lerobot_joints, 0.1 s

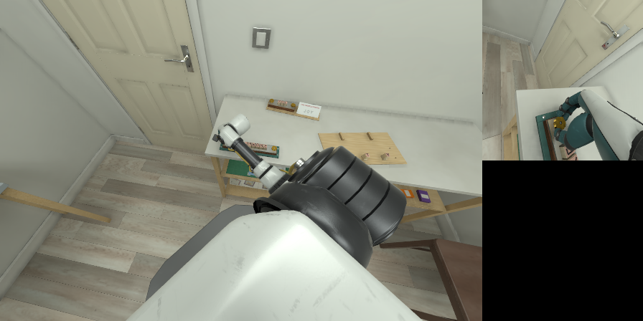R joints 6 18 95 12 -64 10, 484 -351 41, 0 0 -100, 99 -13 0, 20, tips 13 29 124, 24 63 125, 6 64 126, -10 43 56, -22 42 51. Torso joints 420. Base. Head -43 58. Camera 44 -50 708, 38 -35 -85, -68 -73 0
{"j1.pos": 6.4, "j2.pos": 18.4, "j3.pos": 94.6, "j4.pos": 12.4, "j5.pos": -63.9, "j6.pos": 9.8, "grip.pos": 21, "thumb_x.pos": 12.9, "thumb_y.pos": 29.1, "thumb_z.pos": 124.0, "index_x.pos": 23.6, "index_y.pos": 63.2, "index_z.pos": 125.2, "middle_x.pos": 6.4, "middle_y.pos": 64.5, "middle_z.pos": 125.8, "ring_x.pos": -10.4, "ring_y.pos": 42.8, "ring_z.pos": 56.0, "little_x.pos": -21.8, "little_y.pos": 41.6, "little_z.pos": 51.1, "t1.pos": 420.0, "forward.pos": 0.0, "left.pos": 0.0, "turn_left.pos": 0.0, "pan.pos": -42.8, "tilt.pos": 58.3}

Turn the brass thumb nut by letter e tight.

{"j1.pos": 6.5, "j2.pos": 16.9, "j3.pos": 94.4, "j4.pos": 7.8, "j5.pos": -64.5, "j6.pos": 14.9, "grip.pos": 5, "thumb_x.pos": 22.4, "thumb_y.pos": 49.1, "thumb_z.pos": 117.5, "index_x.pos": 21.8, "index_y.pos": 54.5, "index_z.pos": 122.3, "middle_x.pos": 5.9, "middle_y.pos": 52.5, "middle_z.pos": 120.5, "ring_x.pos": -10.6, "ring_y.pos": 42.5, "ring_z.pos": 56.0, "little_x.pos": -21.0, "little_y.pos": 40.7, "little_z.pos": 51.8, "t1.pos": 420.0, "forward.pos": -0.1, "left.pos": -0.1, "turn_left.pos": 0.0, "pan.pos": -42.8, "tilt.pos": 58.3}
